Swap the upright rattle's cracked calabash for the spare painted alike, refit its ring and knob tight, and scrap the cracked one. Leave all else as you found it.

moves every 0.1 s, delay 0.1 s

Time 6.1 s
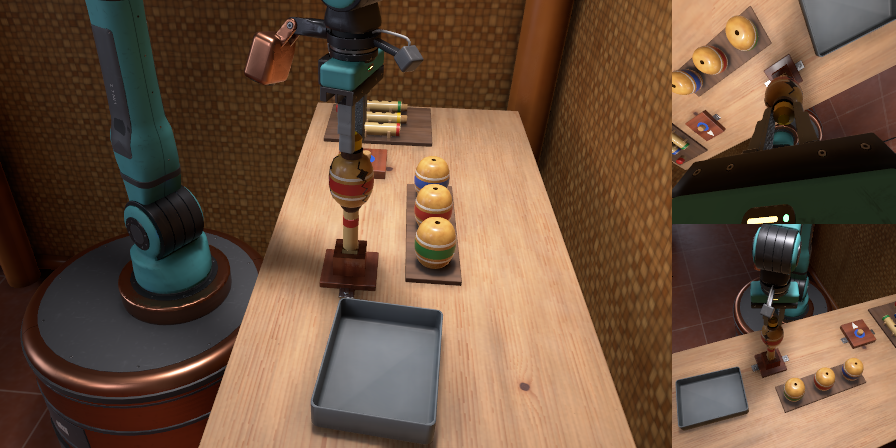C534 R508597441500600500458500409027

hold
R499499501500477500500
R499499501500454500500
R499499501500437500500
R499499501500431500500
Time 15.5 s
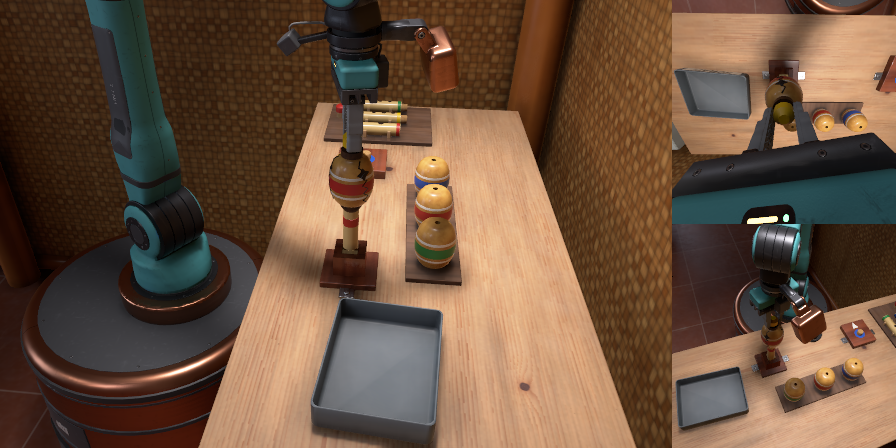C534 R508597441500600500478500598027

R499498500500429500500
R499498500500429500500
R499498501500429500500
R499498501500429500500
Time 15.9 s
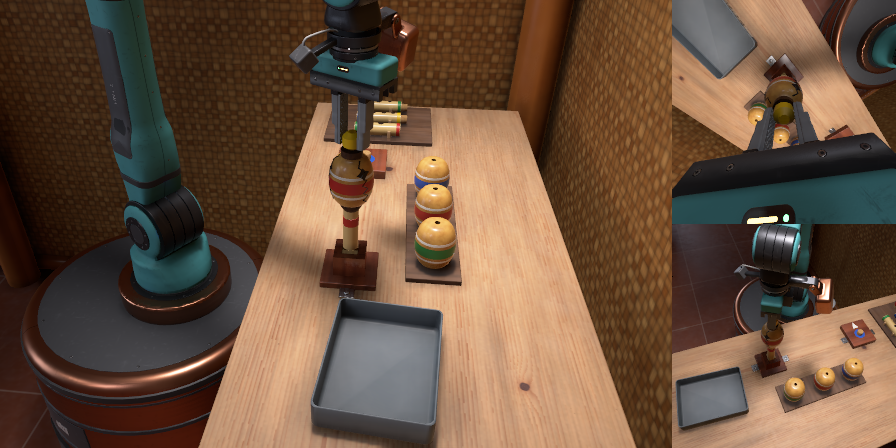C534 R508597441500600500413500549027

R499498501500429500500
R499498501500429500500
R499498501500433500510
R499498501500452500509
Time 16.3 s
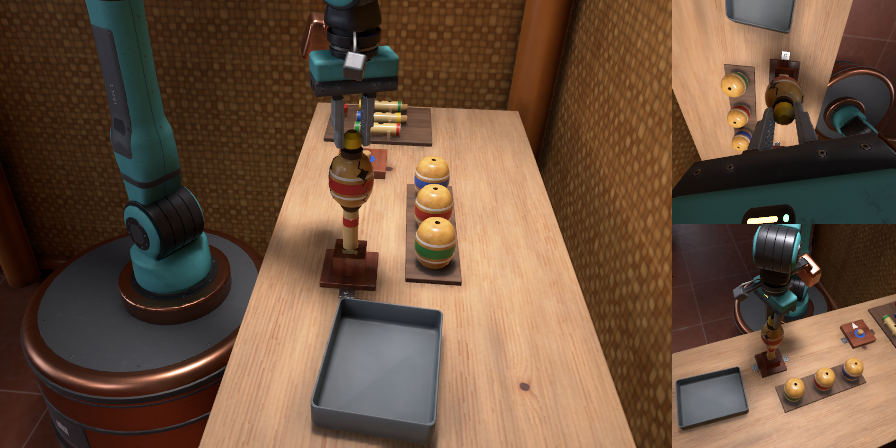C534 R508597441500600500405500469027

R499498501500474500500
hold
hold
hold
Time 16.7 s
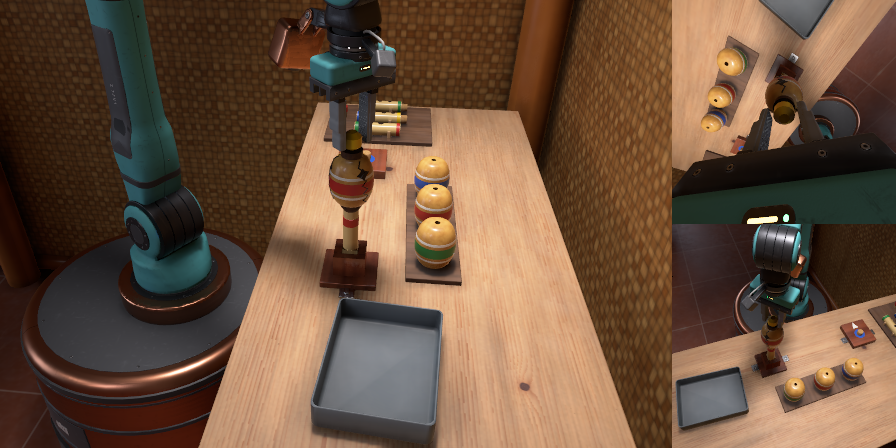C534 R508597441500600500420500441036

hold
R499499501500523500500
R499499501500546500500
R499499500500564500500
R498499500500569499500
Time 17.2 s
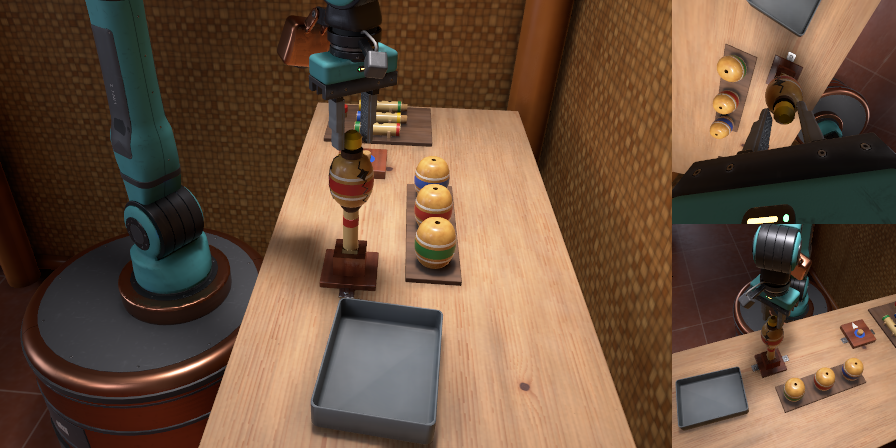C534 R508597441500600500405500468036

R498499500500571499500
R498498501500571499500
R499498501500571500500
R499498501500571500500
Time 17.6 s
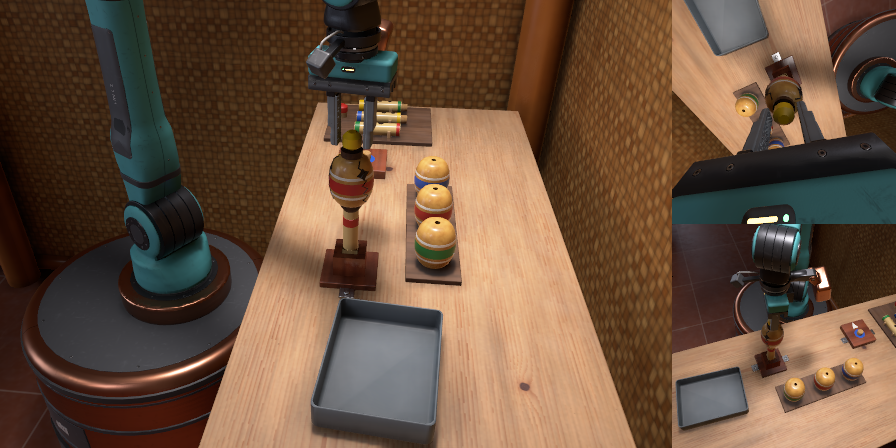C534 R508597441500600500408500538036

R499499501500571500500
R499499501500571499500
R499499501499571499500
R499499501499570500500
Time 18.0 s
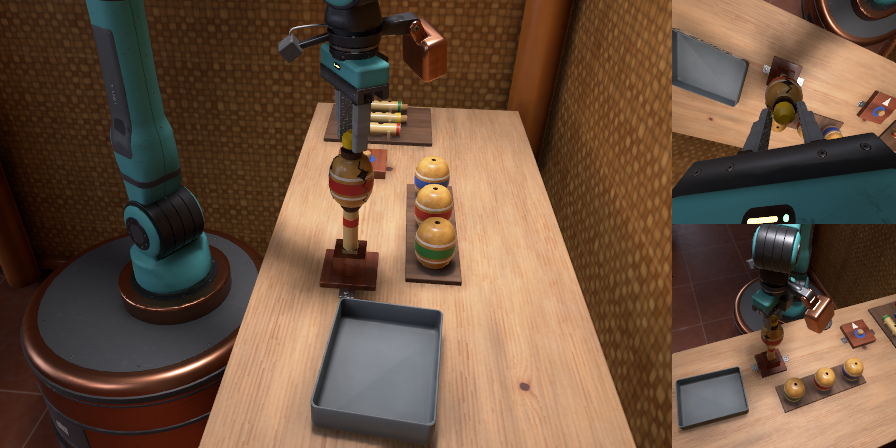C534 R508597441500600500466500594036

R499499501500570500500
R499499501500571500500
R499498501500571500500
R499498501499571500500
